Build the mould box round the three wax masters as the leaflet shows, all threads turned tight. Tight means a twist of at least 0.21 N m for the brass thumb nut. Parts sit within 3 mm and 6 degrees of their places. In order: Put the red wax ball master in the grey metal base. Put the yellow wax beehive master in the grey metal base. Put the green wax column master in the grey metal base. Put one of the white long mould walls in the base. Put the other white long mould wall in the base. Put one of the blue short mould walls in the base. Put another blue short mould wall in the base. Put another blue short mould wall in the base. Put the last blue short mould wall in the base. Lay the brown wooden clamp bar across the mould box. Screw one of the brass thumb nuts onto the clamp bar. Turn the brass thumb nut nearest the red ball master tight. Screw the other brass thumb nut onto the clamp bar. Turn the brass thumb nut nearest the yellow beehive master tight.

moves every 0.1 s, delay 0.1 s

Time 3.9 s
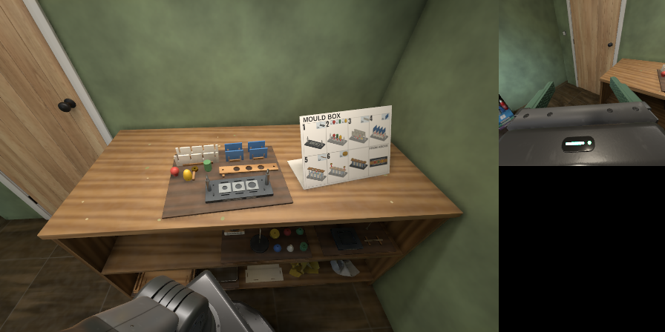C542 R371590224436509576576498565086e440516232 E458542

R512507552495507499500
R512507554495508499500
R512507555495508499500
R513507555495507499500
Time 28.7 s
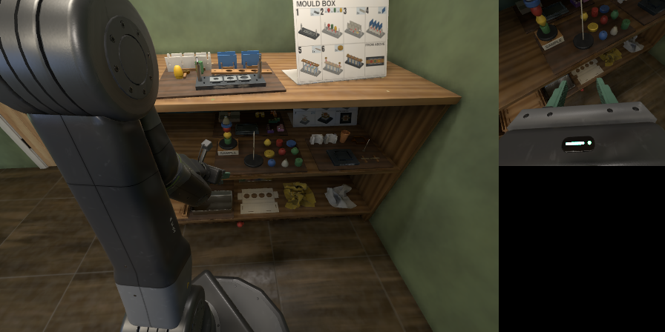C542 R471626383532566568591500458056e460511297 E458542

R500520500e500520500
R499519500e500520498
R499516499e499520495
R500513499e499518493
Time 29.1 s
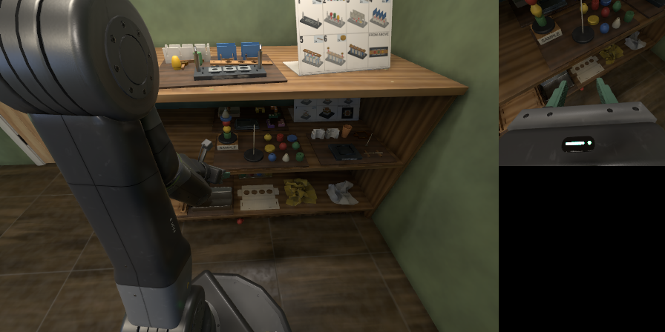C542 R471626384532566568591500458056e460510297 E458542

R500510499e499513496
R500506500e500507499
R500503500e500503501
hold
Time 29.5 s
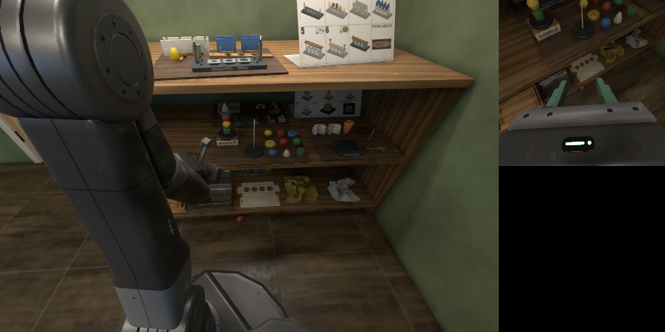C542 R471624383532566568591500458056e460509295 E458542

hold
E539499
hold
hold
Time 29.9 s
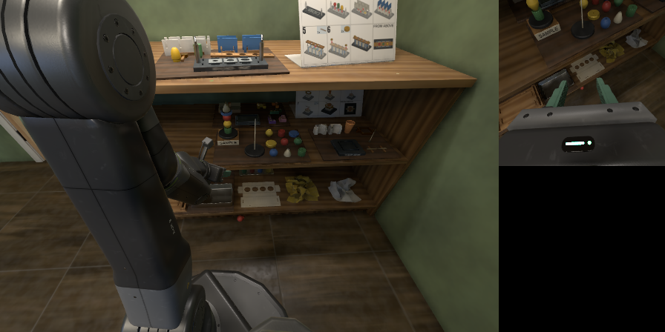C542 R481625385536566566588500452056e464509297 E462542

hold
hold
hold
R500510501501500499491
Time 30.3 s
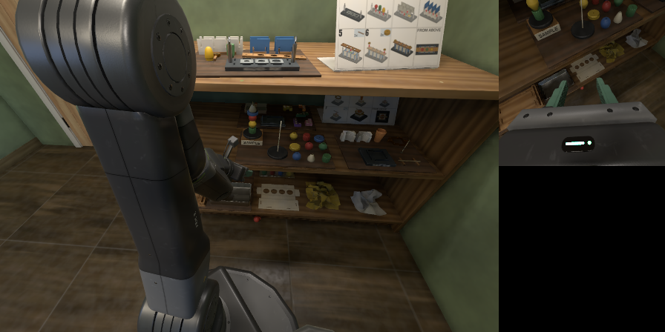C542 R492625385540566563584500446056e469509299 E465542

R501522503
R502535506502501499500
R503542508503501498500
R503548508503501498500
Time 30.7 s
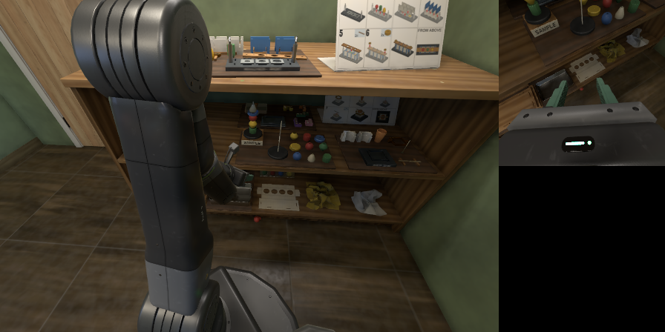C542 R493636387542564564584500445050e475516318 E466542

R503549508503501498500
R503550508504500498500
R503550508504500498500
R504549508503501498500
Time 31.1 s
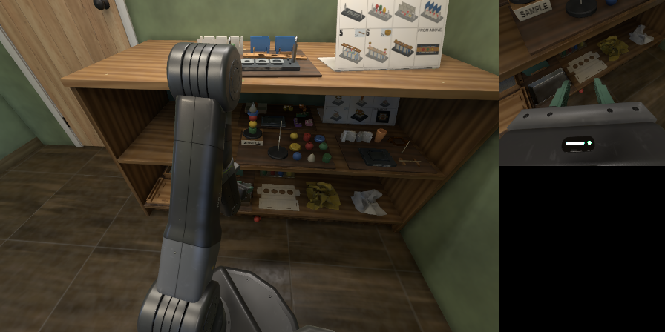C542 R495654390545560566583500444047e481529340 E466542

R503549508503501498500
R503549508503501498500
R503550507504501498500
R504549508504501498500
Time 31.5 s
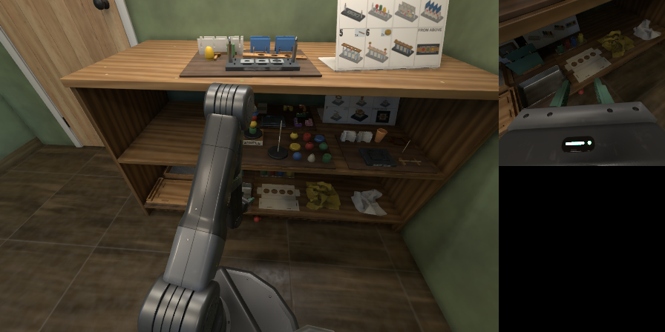C542 R496679394548555569582500443047e487561367 E466542

R504549508503500497500
R503549508503501497500
R503549509503501498500
R503549510503501498500
